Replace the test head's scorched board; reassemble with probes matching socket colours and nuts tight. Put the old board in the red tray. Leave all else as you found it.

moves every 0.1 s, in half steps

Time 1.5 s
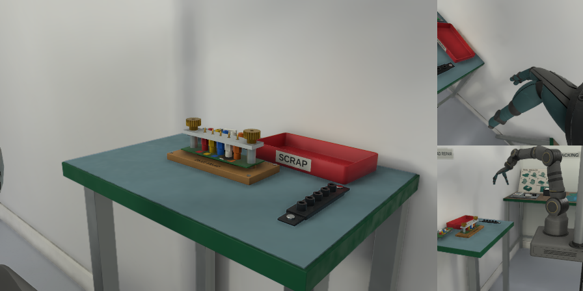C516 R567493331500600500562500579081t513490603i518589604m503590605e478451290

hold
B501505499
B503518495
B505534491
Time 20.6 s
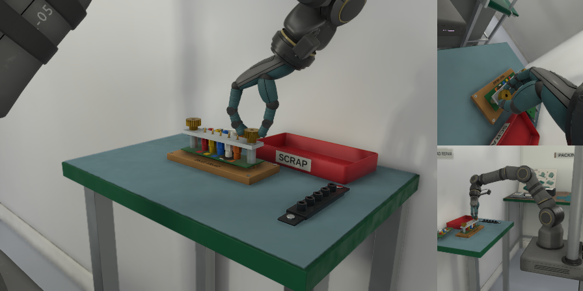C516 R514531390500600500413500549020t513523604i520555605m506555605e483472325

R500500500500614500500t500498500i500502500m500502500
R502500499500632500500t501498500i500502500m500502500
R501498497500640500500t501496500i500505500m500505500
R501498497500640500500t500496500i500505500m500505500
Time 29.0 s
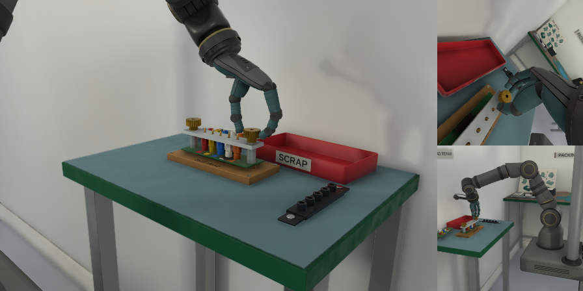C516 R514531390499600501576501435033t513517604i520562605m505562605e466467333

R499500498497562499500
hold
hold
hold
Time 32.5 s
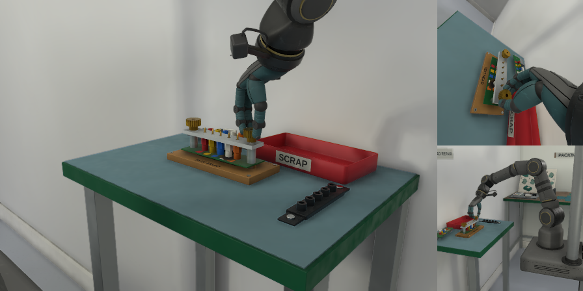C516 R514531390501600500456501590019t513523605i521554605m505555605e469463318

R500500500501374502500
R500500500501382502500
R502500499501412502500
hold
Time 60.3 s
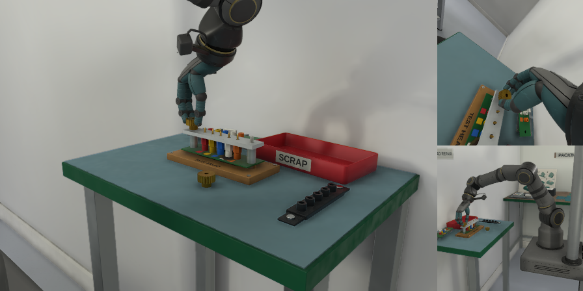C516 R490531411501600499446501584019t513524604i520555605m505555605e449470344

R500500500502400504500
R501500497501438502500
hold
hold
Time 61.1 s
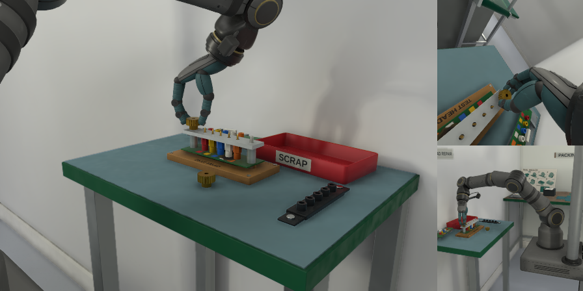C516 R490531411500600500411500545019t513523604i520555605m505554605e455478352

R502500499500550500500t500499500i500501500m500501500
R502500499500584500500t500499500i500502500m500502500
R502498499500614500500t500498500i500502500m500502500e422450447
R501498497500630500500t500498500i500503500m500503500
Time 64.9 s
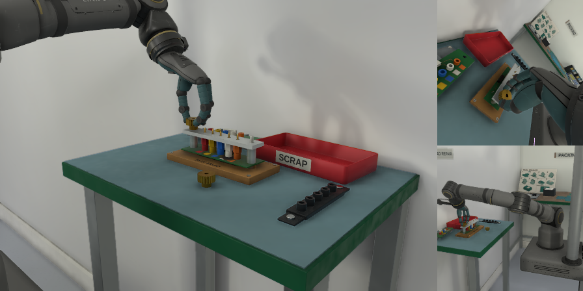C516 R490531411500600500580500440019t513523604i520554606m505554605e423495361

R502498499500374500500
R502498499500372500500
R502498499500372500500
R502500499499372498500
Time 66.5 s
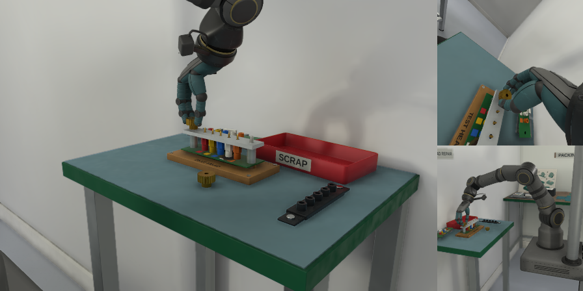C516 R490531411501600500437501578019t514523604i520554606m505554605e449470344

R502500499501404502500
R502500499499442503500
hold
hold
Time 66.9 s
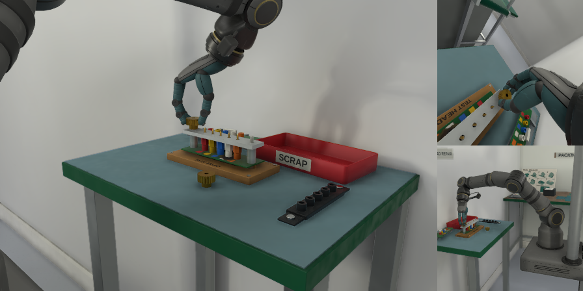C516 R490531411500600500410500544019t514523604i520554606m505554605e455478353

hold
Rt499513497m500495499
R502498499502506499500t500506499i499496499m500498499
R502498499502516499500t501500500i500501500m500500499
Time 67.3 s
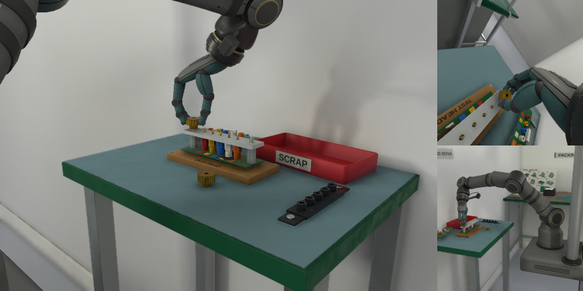C516 R490531411500600500411500545019t513523604i520554606m505554605e455478353

R502498499502548499500t500499500m500501500
R502500499500582500500t500498500i500501500m500501500
R499498498500614500500t500498500i500502500m500502500
R499498498500630500500t500497500i500503500m500503500
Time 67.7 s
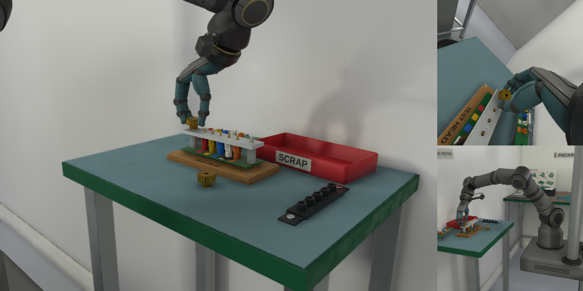C516 R490531412501600500435500576024t513520605i520557606m505556605e448472347

R501498497500638500500t500495499i500506499m500505500
R503502496500642500500t500496500i500505500
R504502498500644500500t500498500m500503500
R502498499502644499500e360552505
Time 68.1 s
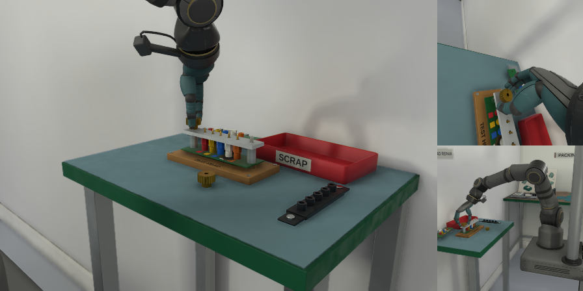C516 R490532411499600499511501599033t513516604i520562606m505561605e433466336

R503494501503642496500
R501492502503642496500t499500500
R502494504501642497500e394662579
R499498503499644498500e446646580
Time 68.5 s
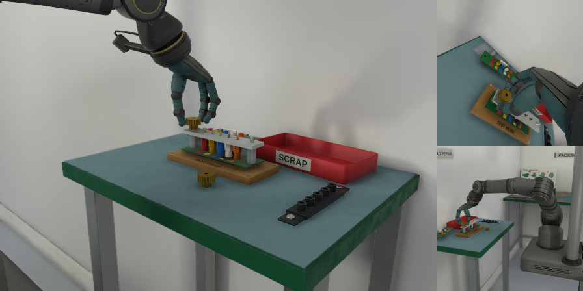C516 R490531411499600500580501560034t513516604i520563606m505562605e410485345

R501502502499644498500e496608573
R503502501499646498500e538556564
R504502500501646497500e572526565
R504500498499644498500e598508563
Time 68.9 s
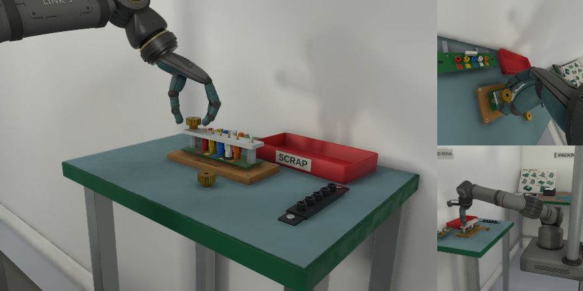C516 R490532412499600500598501480034t512516604i520563606m505562605e413499357

R504500498499636498500e618500557
R504498498500620500500e623492546
R502496499502582499500
R501496497502544499500
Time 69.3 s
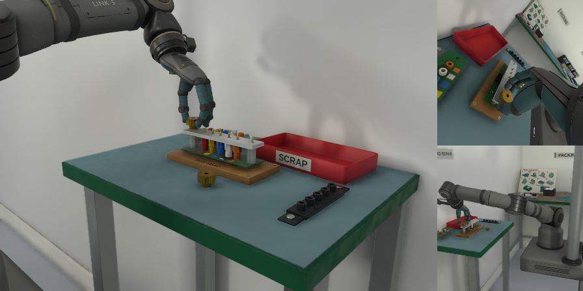C516 R490532411500600500561500421034t512516604i520563606m505562605e431499365

hold
hold
hold
Rt500503500i500495499m500498500
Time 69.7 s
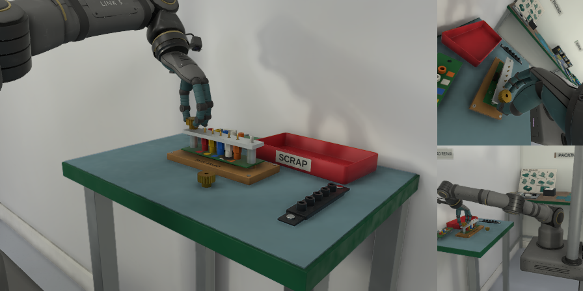C516 R490531411501600500555500417034t512516604i520563606m505562605e433499365

Rt500505500i500493499m500496500
Rt500505500m500496500
Rt500504500i500496500m500496500
Rt500504500i500496500m500496500
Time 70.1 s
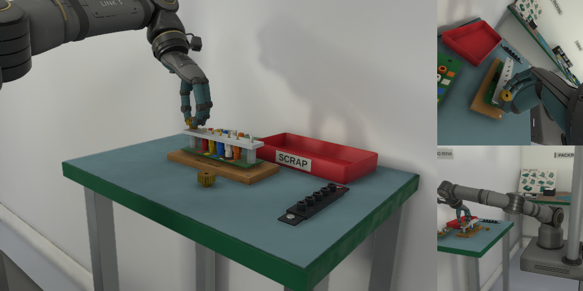C516 R490531411501600500556500417024t513521604i520556605m505557605e433499365

Rt500499500m500496500
Ri499501500m500496500
Rt500504499i499499500m500499500
Rt501509498i499497499m500498499
hold
R502500499501494502500t501509498i500496499m500496498
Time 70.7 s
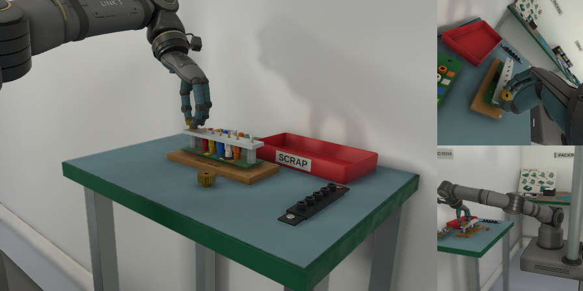C516 R490531411501600500556500417020t513522604i520555605m505555605e433499365

R502498499501462502500
R502498499500424500500t500509498i499495499
R502498499500394500500e406452437
R502498499499380498500t500510498
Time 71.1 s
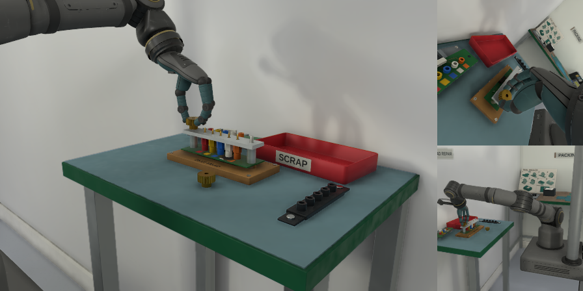C516 R490531411500600501580501440020t513522604i520554605m505555605e423495360

R502498499500374500500t501511497m500495498
R502498499499372498500t501513497i499494498m500494498
R502498499499372498500
R502500499499372498500
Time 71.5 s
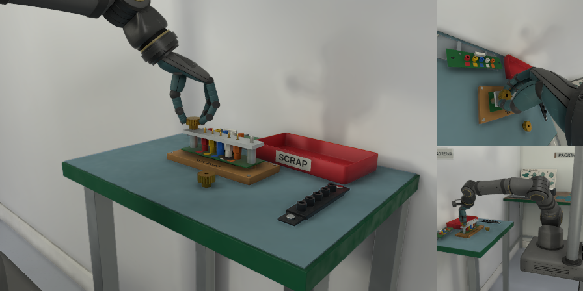C516 R490531411499600500598501519019t513523604i520554605m505554605e415481345

R502500499500372500500
R502502499500372500500
R502504499501376502500
R502502499501380502500
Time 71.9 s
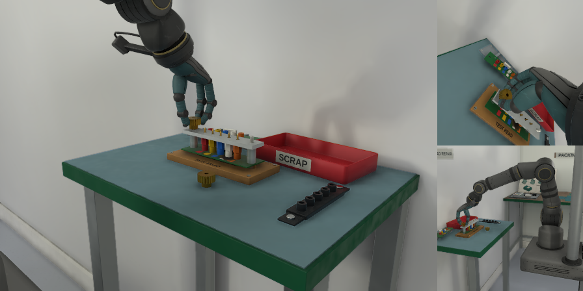C516 R490532411499600499560501580019t514523604i520555605m505554605e432463328

R501498497501382502500
R501496497503382501500
R502498499503380501500t499511497i499492498e530514547
R501498502504376503500e514532587
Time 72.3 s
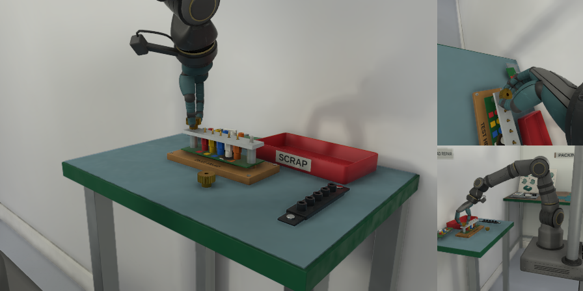C516 R490532411500600498505502600019t513524604i520556605m505556605e447461326

R501498502504374503500e513548612
R503498501504372503500e520568622
R503498501502374504500e530580619
R503500501501376502500
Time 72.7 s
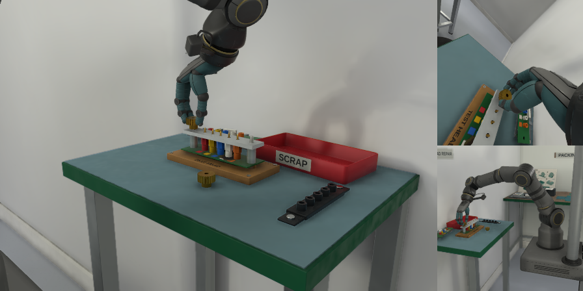C516 R490531411501600500430500572019t513523604i520554605m505555605e449470344

R502500499501402502500
R502500499501442502500
hold
hold
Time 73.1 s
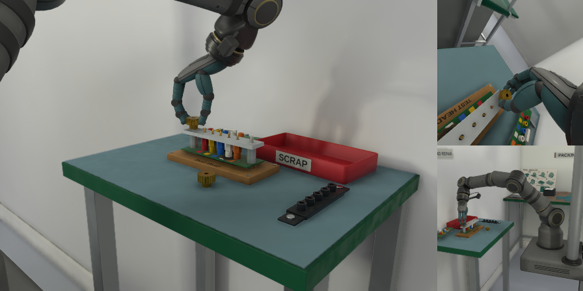C516 R490531411500600501410500544019t513523604i520554605m505554605e455478353

hold
R502500499498506501500t499509498i499495499m500496499
R502498499498516501500t500503500i500499500m500499500
R502498499498548501500t500499500i500501500m500501500
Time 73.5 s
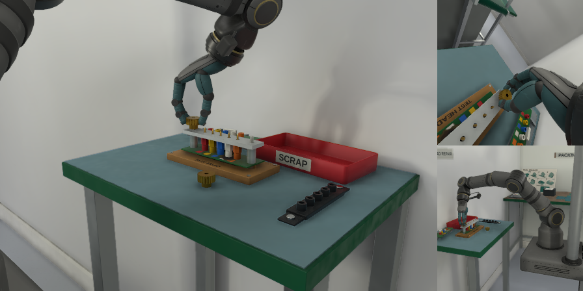C516 R490531411500600500413500548020t512522605i520555605m505555605e455478352

R502498499500582500500t500499500i500501500m500501500
R502498499500614500500t500498500i500502500m500502500
R501498497500632500500t501498500i500502500m500503500
R501500497500640500500t501495500i500505500m500505500
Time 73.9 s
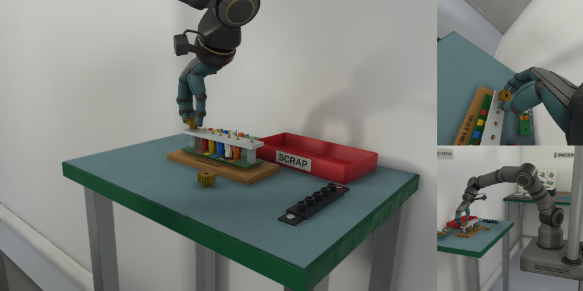C516 R490531411500600500460500592026t513520605i520558605m505558605e445470344

R501502497499642498500m500505500
R502502499499642498500t500497500
R502498499501642497500t500499500i500502500e360552505
R503494501501642497500
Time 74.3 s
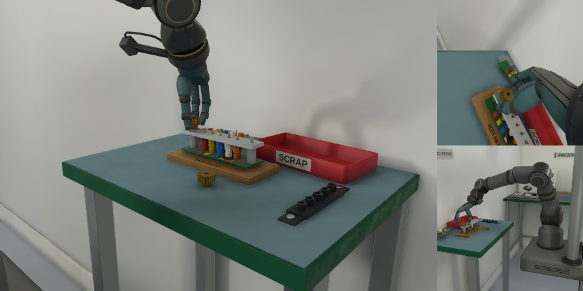C516 R490532411499600499540502591033t513516605i520562605m505562605e427468337

R501492502503642496500
R502492504501642497500
R501498502501644497500
R501502502499644498500e495610574
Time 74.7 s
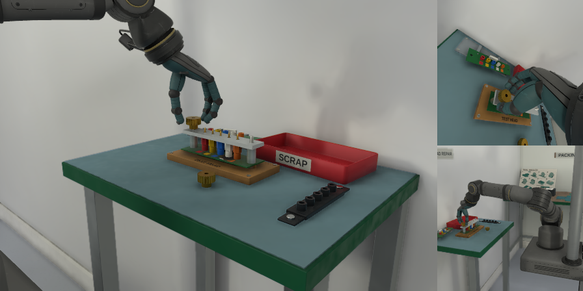C516 R490531411499600500595501532034t513516605i520562605m505562605e408491348

R502504499499646498500e537560566
R504502498499646498500e572524565
R504500498499644498500e601506564
R504498500499636498500e619500559
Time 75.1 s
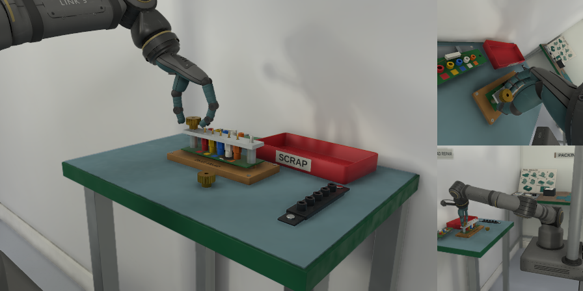C516 R490532411499600500587501451034t513516605i520562605m505562605e417499359

R504498498499622498500e625492545
R502496499499582498500
R501496497500544500500
hold
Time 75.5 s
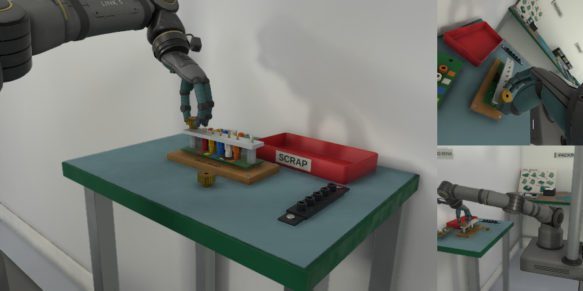C516 R490531411500600499556499417034t513516605i520562605m505562605e433499365

hold
hold
Rt500504500i500497500m500497500
Rt500506500i500494500m500495500
Rt500506500m500495500
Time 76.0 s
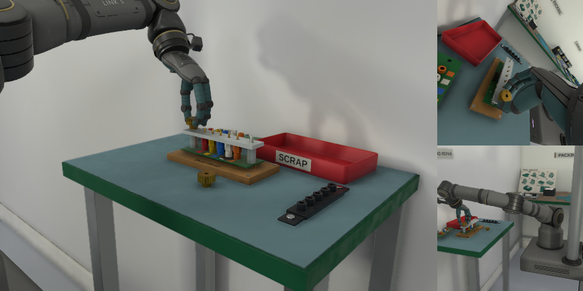C516 R490531411500600500556500417028t513519605i520560606m505560605e434498365

Rt500505500i500494500m500495500
R502500499t499500500i500494500m500495500
Ri500494500m500495500
Rt500504499i499498499m500499499
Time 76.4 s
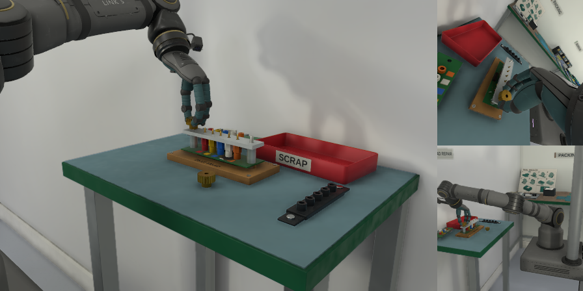C516 R490531411500600500556500417021t513520605i521553606m505554606e434498365

Rt501511498i499497499m500498499
Rt501516496i499495498m500496498
Rt501515496i499494498m500494498
R502500499500494500500t501515496i499492498m500493498
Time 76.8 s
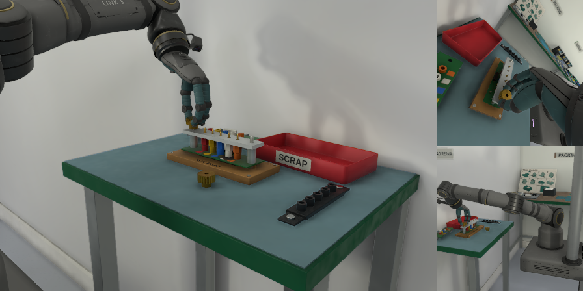C516 R490531411500600500556500417019t513523605i520554605m505555605e434499365

R502498499500462500500
R502498499503424501500
R502498499503394501500m500493497
R502498499500380500500
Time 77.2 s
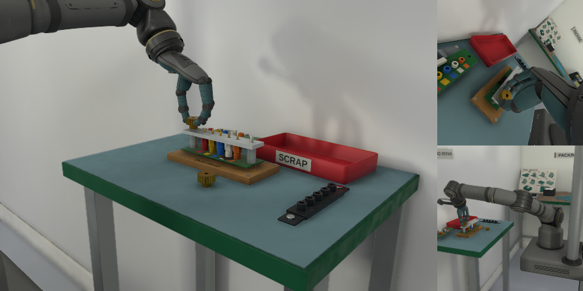C516 R490531411499600501585501448019t513523605i521554606m505554605e424495360

R502498499499374498500
R502498499499372498500e460410402
R501500497502372499500
R502500499500372500500
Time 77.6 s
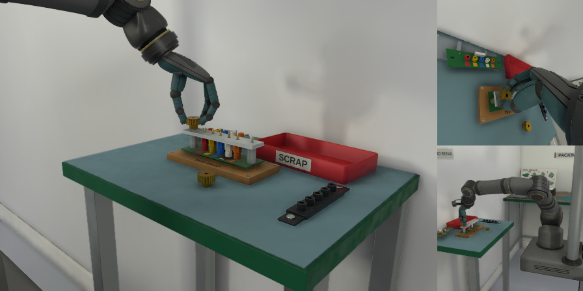C516 R490531411499600500598501519019t513523605i521554606m505554605e415481345

R502500499500372500500
R502502499500372500500
R502504499501376502500
R501502497501380502500
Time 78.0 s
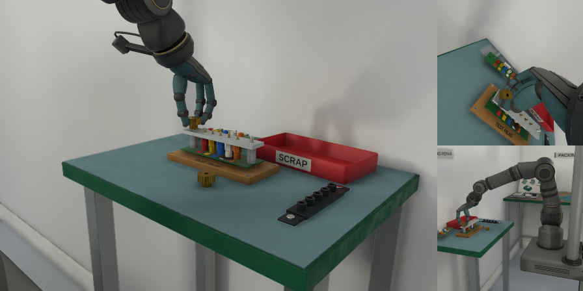C516 R490532411499600499560501580018t514523605i521554606m505554605e432463328

R501500497501382502500
R501498497503384501500
R502498499503380501500e529516550
R502498499504376503500e514534587
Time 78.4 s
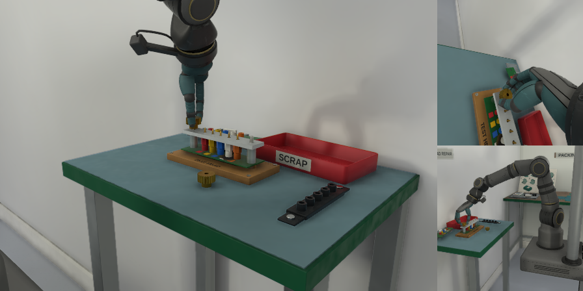C516 R490531411501600498496502600018t513524604i521555606m505555605e447460326

R503498501504372503500i498490497e513552612
R503498501502372504500e522568621
R503498501502374504500e532580618
R502500499502376504500
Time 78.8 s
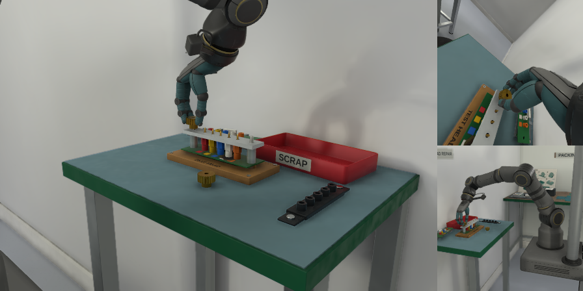C516 R490531411501600500430501572019t514523605i521554606m505555605e449470344

R502500499500404504500
R502500499499442503500
hold
hold
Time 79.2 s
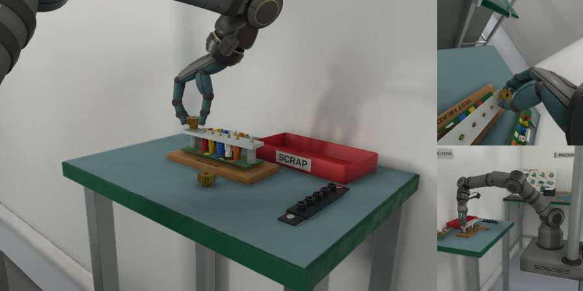C516 R490531411500600500410500544019t514523605i521554606m505554605e455478353

hold
Rt500513496i498492497m500494498
R502500499500506500500t500506498i499496499m500497499
R502498499500516500500t500499500i501500500m500501500
R502498499500548500500i500501500
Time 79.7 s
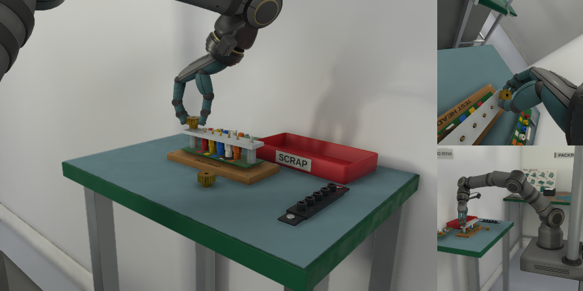C516 R490531411500600500413500549021t513522605i521555606m505556605e455478352

R502498499500580500500t500499500i500502500m500502500
R499498498500608500500t500498500i499502500m500502500
R499498498500622500500t500497500i500503500m500503500
R501500497500628500500t500494500i500507500m500505500
